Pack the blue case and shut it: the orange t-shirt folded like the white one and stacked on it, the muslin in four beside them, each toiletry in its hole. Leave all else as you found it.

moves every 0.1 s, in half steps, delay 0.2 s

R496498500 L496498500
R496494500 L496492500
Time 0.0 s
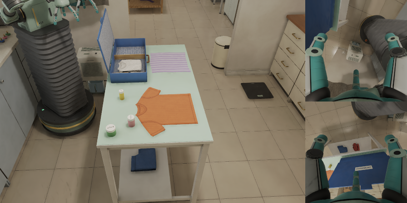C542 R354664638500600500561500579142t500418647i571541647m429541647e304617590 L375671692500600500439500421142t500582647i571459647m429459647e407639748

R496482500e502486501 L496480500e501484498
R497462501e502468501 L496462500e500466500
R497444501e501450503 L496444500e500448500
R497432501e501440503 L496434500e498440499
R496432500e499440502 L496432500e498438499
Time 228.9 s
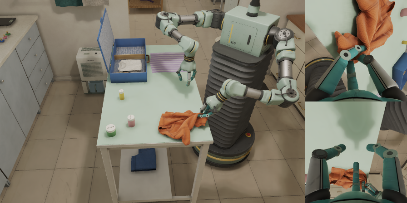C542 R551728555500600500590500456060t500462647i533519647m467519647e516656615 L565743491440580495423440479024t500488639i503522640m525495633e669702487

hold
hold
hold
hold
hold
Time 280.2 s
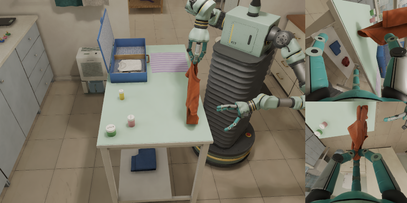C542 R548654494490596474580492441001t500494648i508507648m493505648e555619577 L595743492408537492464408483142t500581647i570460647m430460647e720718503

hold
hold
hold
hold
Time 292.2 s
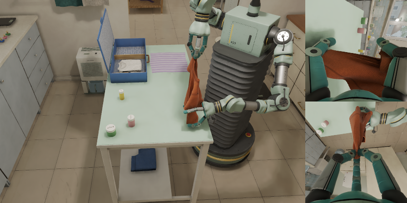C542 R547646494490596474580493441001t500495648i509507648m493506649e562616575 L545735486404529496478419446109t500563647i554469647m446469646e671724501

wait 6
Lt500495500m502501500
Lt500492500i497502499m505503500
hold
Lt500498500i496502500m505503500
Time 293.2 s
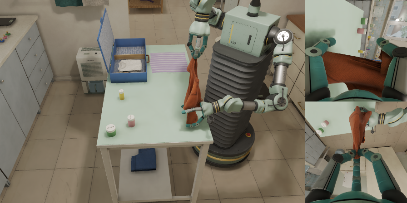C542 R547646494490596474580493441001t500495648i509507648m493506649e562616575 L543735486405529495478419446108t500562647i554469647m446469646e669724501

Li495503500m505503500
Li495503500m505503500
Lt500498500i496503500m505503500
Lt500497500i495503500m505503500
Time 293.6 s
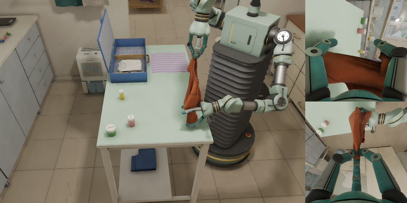C542 R547646494490596474580493441001t500495648i509507648m493506649e562616575 L543735486405529495478419446097t500556647i550471647m452472646e669724501

Lt500496500m504503500
Lt500497500i495503500m504503500
Lt500496500i496503500m504502500
Lt500495500i496502500m505502500
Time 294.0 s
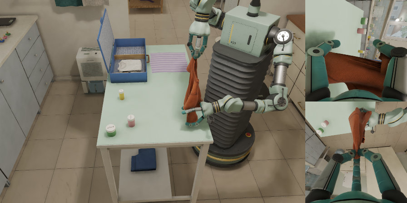C542 R547646494490596474580493441001t500495648i509507648m493506649e562616575 L543735486405529495478419446086t500554647i544475646m458476646e669724501

Lt500495500i496502500m505502500
Lt500495500i496502500m504502500
Lt500495500i496502500m504503500
Lt500495500i496502500m504503500
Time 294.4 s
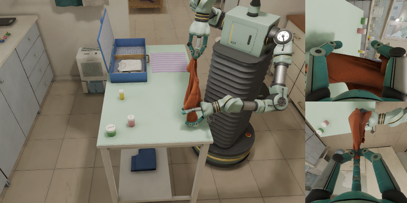C542 R547646494490596474580493441001t500495648i509507648m493506649e562616575 L543735486405529495478419446075t500548647i539477646m463478646e669724501

Lt500495500i496502500m504503500
Lt500495500i496502500m504502500
Lt500495500i496503500m504502500
Lt500495500i496503500m504502500
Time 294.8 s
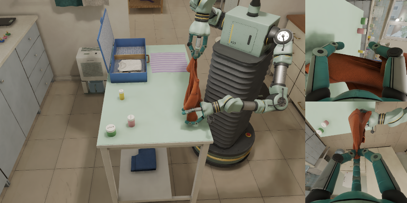C542 R547646494490596474580493441001t500495648i509507648m493506649e562616575 L543735486405529495478419446064t500542647i535480647m467481647e669724501

Lt500495500i496503500m504502500
Lt500495500i496502500m504502500
Lt500495500i496502500m504502500
Lt500495500i496502500m504502500
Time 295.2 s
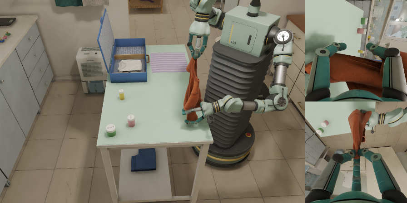C542 R547646494490596474580493441001t500495648i509507648m493506649e562616575 L543735486405529495478419446053t500536647i530483647m472484647e669724501

Lt500495500i496502500m504502500
Lt500495500i496502500m504502500
Lt500495500i496502500m504502500
Lt500495500i496502500m504503500
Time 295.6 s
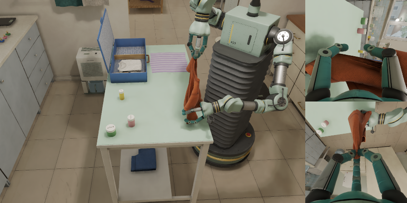C542 R547646494490596474580493441001t500495648i509507648m493506649e562616575 L543735486405529495478419446042t500529647i526485647m476486647e669724501

Lt500495500i496502500m504503500
Lt500495500i496502500m504503500
Lt500495500i496502500m504502500
Lt500495500i496503500m504502500
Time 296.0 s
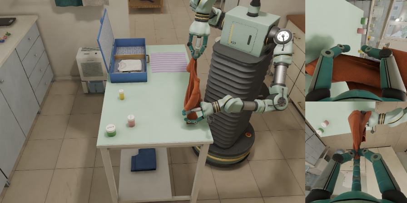C542 R547646494490596474580493441001t500495648i509507648m493506649e562616575 L543735486405529495478419446030t500523647i521488647m481489647e669724501

Lt500495500i496503500m504502500
Lt500495500i496503500m504502500
Lt500495500i495502500m505502500
Lt500495500i495502500m505503500
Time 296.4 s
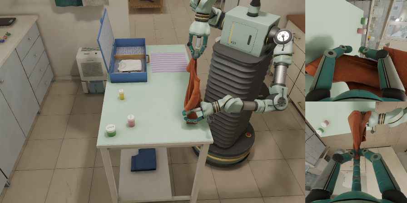C542 R547646494490596474580493441001t500495648i509507648m493506649e562616575 L543735486405529495478419446019t500517647i517491647m485492647e669724501

Lt500495500i495502500m505503500
Lt500495500i495503500m505503500
Lt500495500i495503500m505503500
Lt500495500i495503500m505503500
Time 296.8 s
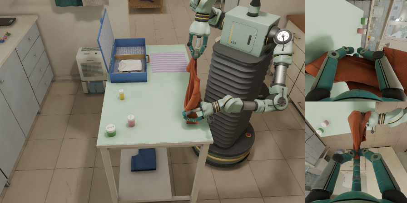C542 R547646494490596474580493441001t500495648i509507648m493506649e562616575 L543735486405529495478419446007t500510647i511493647m491495647e669724501

Lt500494499i495503499m506504499
Lt500493499i494504499m507504498
Li493504499
Li493505498
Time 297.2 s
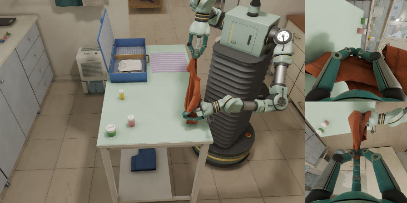C542 R547646494490596474580493441001t500495648i509507648m493506649e562616575 L543735486405529495478419446000t500507648i508495648m494496649e669724501

Lt500492496i492505495m510507495
Lt500488494i488508492m514509492
Lt500487493i486509490m517511490
hold
Lm516510490
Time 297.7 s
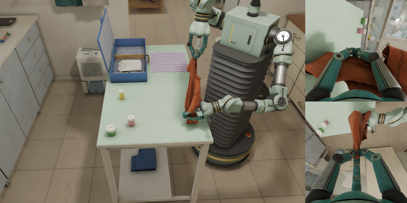C542 R547646494490596474580493441001t500495648i509507648m493506649e562616575 L543735486405529495478419446000t500505649i506496649m495496650e669724501

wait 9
R499494513t500528481i468480472m533479470 L505496508t500484491i482511488m519512486
R493502512497500501500t500532476i463477464m537476462 L507498507t500475484i472517477m530519475
R484510511496500502500t500533475i462477462m538476460 L510500506t500466474i462523461m540524458
R479516511496500502500 L510500506i461523460m540525457
R477522507495500504500 L513500506t500466474
R475528506495500504500 L513500506
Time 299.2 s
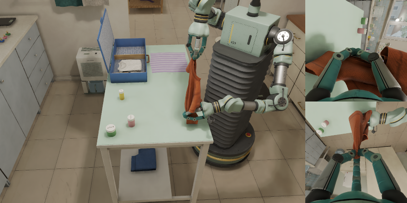C542 R546648494490596474580493441001t500495648i508507648m493506649e560617576 L544736486405529495478419446000t500504648i506496648m496496649e669725501

R474532505493500503500 L516502505
R471536505493500503500 L516502505
R467540503493500503500 L517504506
R466542502494500506500 L517504506
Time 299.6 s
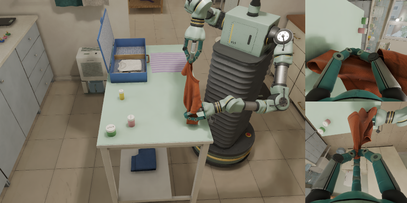C542 R542653494487595471580493441001t500495647i508507648m493507649e554619578 L545736486405529495478419446000t500504648i506496648m496496649e671725502

R464546501494500506500 L517504506
R462546500494500506500 L518504504
R462554500492500505500 L520504505
R461560499492500505500 L520504505
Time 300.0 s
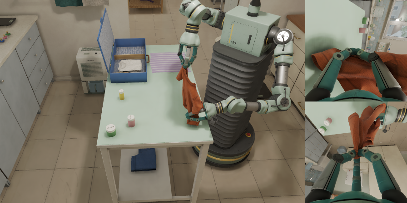C542 R536660493485594468581493441001t500495647i508507648m493507649e548624580 L548738487405529495478419446000t500504648i506496648m496496649e674726502

R459560498492500505500 L520504505
R459556498494500506500 L520504505
R459554498494502506500 L520504505
R461552499493502507500 L520504505
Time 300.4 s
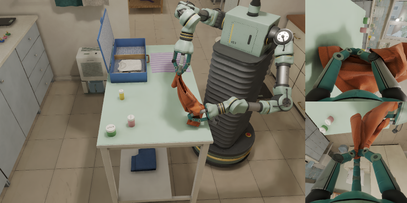C542 R529669492482592465581493441001t500495647i508507648m493507649e541630583 L551739487405529495478419446000t500504648i506496648m496496649e677727502

R461552499491500506500 L520504505
R461550499492500505500 L520504505
R462548500492500505500 L518504504
R463546498494500506500 L518504504
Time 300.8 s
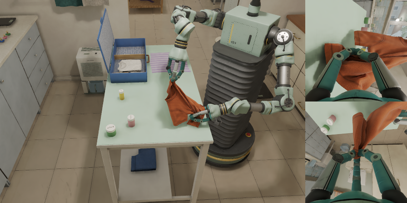C542 R522679491479590462581494441001t500495647i508507648m493507649e537636584 L554741487405529495478419446000t500504648i506496648m496495649e680728503

R465544499494500506500 L518504504
R468542499494500506500 L517502506
R469540500 L517502506
R471536501495500504500 L517502506
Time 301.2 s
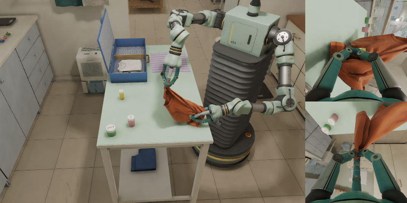C542 R516687490477588459581494441001t500495647i508507648m493507649e534642585 L556742487405529495478419446000t500504648i506496648m496495649e682728503

R471532501495502504500 L517502503
R476530501495502504500 L517500503
R478526501495500504500 L514500504
R483522501495500504500 L514500504e509494494
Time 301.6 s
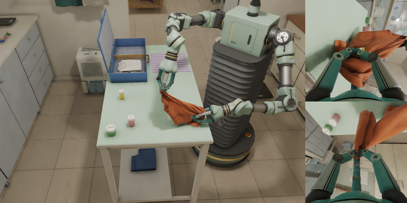C542 R510694490475586456581494441000t500495647i508507648m493506649e532647586 L559743488404529495478419446000t500504648i506496648m496495649e684729503

R489514503 Le504492493
L510496504
hold
hold
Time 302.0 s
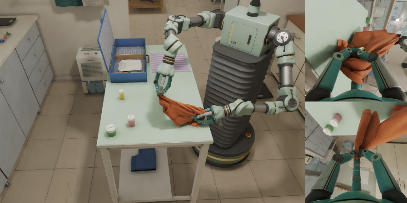C542 R507698489473585455581494441000t500495647i508507648m493506649e530651587 L560744488404529495478419446000t500504648i506496648m496495649e686728503

hold
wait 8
L511496505
L514498504
L518498504
